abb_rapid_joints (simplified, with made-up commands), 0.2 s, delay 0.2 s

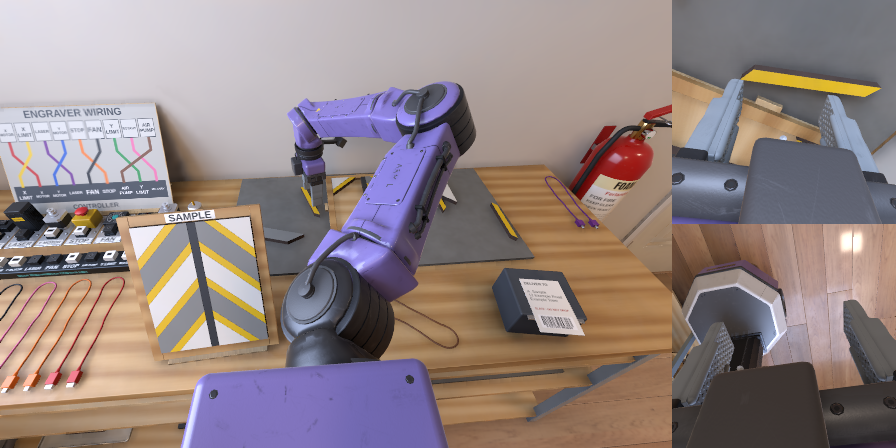R joints 169 -16 -18 130 40 -55 -19, 377 -312 146, 0 0 -100, 0 -100 0, 94. L joints 123 45 -91 91 89 -80 88, 38 730 68, 0 1 -100, -29 96 1, 65. Torso joints 634. Base. Head 86 45. Camera 56 81 593, 5 71 -71, 100 -7 0
T_ROB_R: MoveAbsJ [169.4,-15.7,-18.3,129.9,39.5,-55.2,-18.7], v10, fine, tool0;
T_ROB_R: g_MoveTo 94.0;
T_ROB_L: MoveAbsJ [122.6,45.0,-91.0,90.6,89.5,-80.2,88.1], v10, fine, tool0;
T_ROB_L: g_MoveTo 65.2;
Set_torso [634.5];
Set_base [0.0,0.0,0.0];
Set_head [86.0,45.0];

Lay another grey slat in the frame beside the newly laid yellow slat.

T_ROB_R: MoveAbsJ [169.4,-15.7,-18.2,129.8,39.5,-55.3,-18.6], v10, fine, tool0;
T_ROB_L: MoveAbsJ [124.9,46.2,-97.9,107.7,93.8,-78.2,39.8], v400, fine, tool0;
